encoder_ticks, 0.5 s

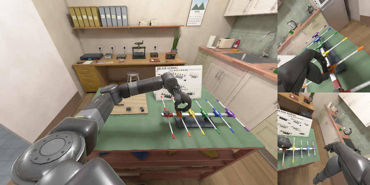R joints 130 28 -72 81 -92 109 -127, 445 -130 519, 0 0 -100, 100 0 0, 96, tips 15 -12 123, 21 106 124, 4 106 125, -13 107 122, -28 104 102. L joints 74 37 -66 91 78 -66 -3, 538 98 123, 0 0 -100, -60 80 0, 30, tips 14 -25 124, 23 -69 125, 7 -70 125, -10 -43 56, -22 -42 51. Torso joints 312. Base. Head 38 36. Camera 75 54 557, 62 50 -61, 62 -79 -2
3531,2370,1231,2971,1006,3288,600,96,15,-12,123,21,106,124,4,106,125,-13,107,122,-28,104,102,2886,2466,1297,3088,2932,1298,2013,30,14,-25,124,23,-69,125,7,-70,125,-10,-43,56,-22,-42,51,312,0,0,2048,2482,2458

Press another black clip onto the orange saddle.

3531,2370,1231,2971,1006,3288,600,96,15,-12,123,21,106,124,4,106,125,-13,107,122,-28,104,102,2885,2469,1298,3089,2933,1298,2011,16,16,-42,120,23,-61,123,6,-62,122,-10,-44,55,-21,-42,51,312,0,0,2048,2481,2458
